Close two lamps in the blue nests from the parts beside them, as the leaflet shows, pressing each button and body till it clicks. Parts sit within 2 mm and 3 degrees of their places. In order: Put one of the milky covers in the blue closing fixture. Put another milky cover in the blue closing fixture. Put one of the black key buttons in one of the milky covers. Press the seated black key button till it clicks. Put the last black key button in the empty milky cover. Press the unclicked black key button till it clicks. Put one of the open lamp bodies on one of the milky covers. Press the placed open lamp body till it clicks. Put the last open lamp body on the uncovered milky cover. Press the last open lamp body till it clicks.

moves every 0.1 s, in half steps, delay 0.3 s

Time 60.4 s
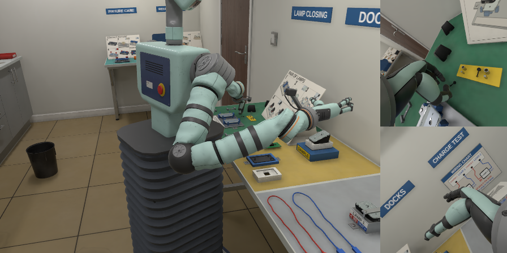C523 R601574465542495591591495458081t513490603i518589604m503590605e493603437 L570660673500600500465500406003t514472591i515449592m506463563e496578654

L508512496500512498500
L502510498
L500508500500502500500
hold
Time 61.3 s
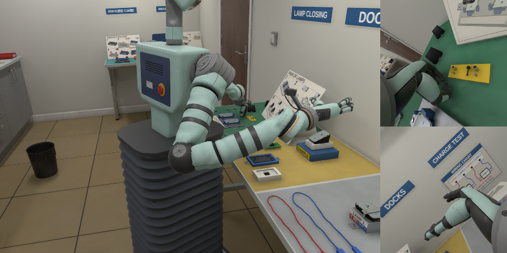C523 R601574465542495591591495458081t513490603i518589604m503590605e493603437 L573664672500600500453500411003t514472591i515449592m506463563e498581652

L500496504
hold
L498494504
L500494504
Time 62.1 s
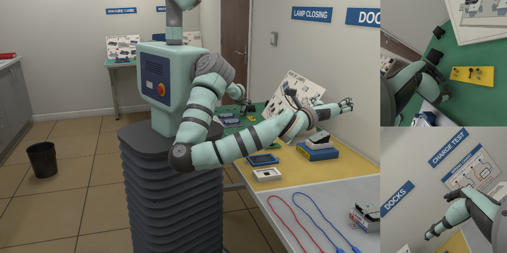C523 R601574465542495591591495458081t513490603i518589604m503590605e493603437 L574664673500600500454500411003t514472591i515449592m506463563e499581652

hold
L498496504
L500496504
L500496504
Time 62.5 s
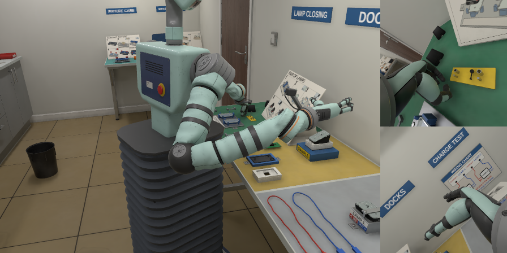C523 R601574464542495591591495458081t513490603i518589604m503590605e493603437 L574663674500600500453500411003t514472591i515449592m506463563e499581651

L500496504
hold
hold
L498494500
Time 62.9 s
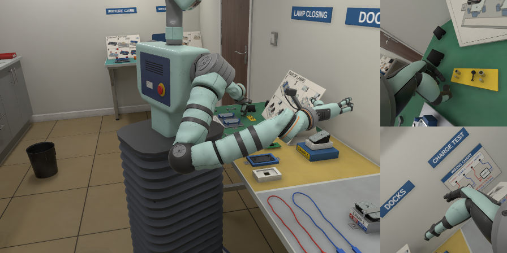C523 R601574465542495591591495458081t513490603i518589604m503590605e493603437 L574663675500600500454500411003t514472591i515449592m506463563e499581651

L496488500
L494484500500496500500
L488484498500486500500e500486506
L482486496500480500500
L480488494500478500500
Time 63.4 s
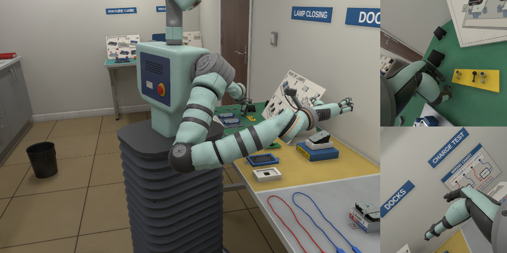C523 R601574465542495591591495458081t513490603i518589604m503590605e493603437 L574662675500600500454500411003t514472591i515449592m506463563e499580652

L482490496500478500500
L488494498500486500500
hold
hold
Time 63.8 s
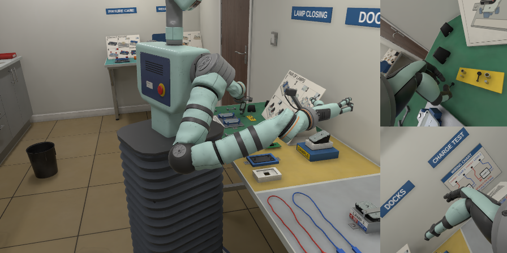C523 R601574465542495591591495458081t513490603i518589604m503590605e493603437 L571660674500600500467500405003t514472591i515449592m506463563e498578653

L498496500
hold
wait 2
L498504500500486500500
L500512500500474500500
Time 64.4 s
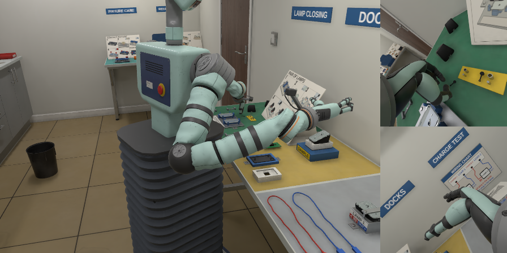C523 R601574465542495591591495458081t513490603i518589604m503590605e493603437 L570659674500600500471500404003t514472591i515449592m506463563e498578653

L500516500500478500500
L498518500500486500500
L498516500
L498510500
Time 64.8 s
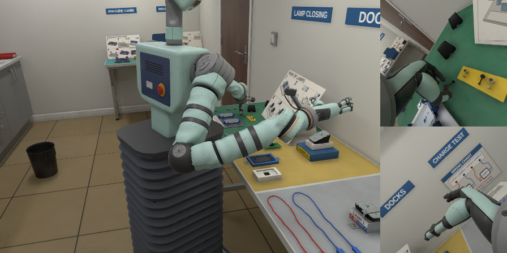C523 R601574465542495591591495458081t513490603i518589604m503590605e493603437 L570662674500600500483500402003t514472591i515449592m506463563e501580651

hold
L498500500
Lt500501500
hold
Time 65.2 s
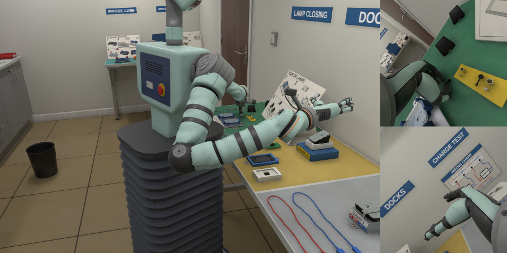C523 R601574464542495591591495458081t513490603i518589604m503590605e493603437 L570665674500600500487500401003t514472590i515449591m506463563e503583647

Lt500495500i500504501
Lt500495500
Li500504500
Lt500497500i500505500
Lt500497500
Lt500497500i500504500
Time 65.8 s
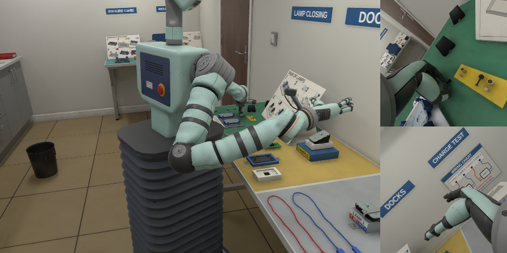C523 R601574464542495591591495458081t513490603i518589604m503590605e493603437 L570665675500600500487500401000t514469590i515452591m506463563e503583647

Lt500500499i500501500
Lt501498498i501502498m500500498
L498498498i501503498m500500497
L498492498
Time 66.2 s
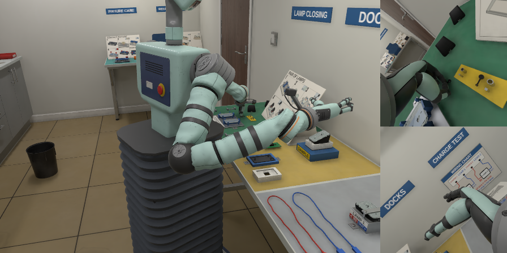C523 R601574464542495591591495458081t513490603i518589604m503590605e493603437 L570665674500600500487500401000t514467591i516455592m506463563e503583647

L498488500t500497499m500500497
L498484500m500500497
L498482500
L498482500m500500497
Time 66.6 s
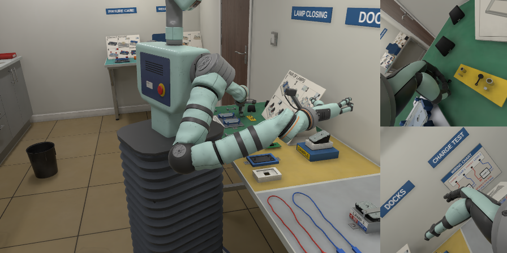C523 R601574465542495591591495458081t513490603i518589604m503590605e493603437 L570664674500600500487500401000t515467590i516455591m506463560e502583648

L498482500
L498482500
L498486500
hold
